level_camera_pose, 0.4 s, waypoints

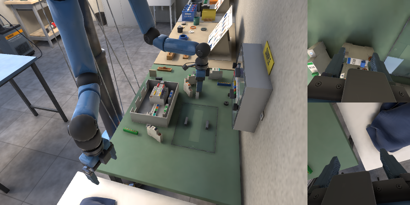R -231 606 339, 0 100 0, -45 0 -89, 94. L 208 674 866, 0 100 0, -20 0 -98, 60. Base. Camera 738, -6 67 74, 100 8 0
R442651335500600500455500411094 L552668467500600500480500402060 B500500500

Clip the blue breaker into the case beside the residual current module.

R442652335 L552668467500600500480500402032
